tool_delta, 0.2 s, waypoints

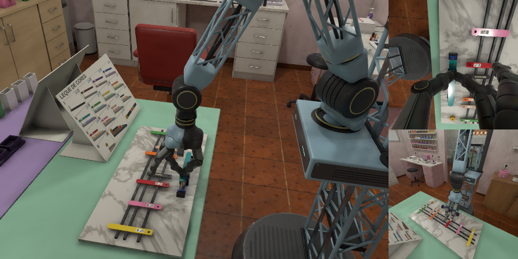R -2 674 769, 0 100 0, -99 0 15, 0, tips 0 -10 176, 30 95 176, 0 9 178, -30 94 176. Camera 778, 3 56 83, 100 -5 0

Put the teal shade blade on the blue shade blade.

R502500503500500500500t500518491i500501500m500471484r500500500
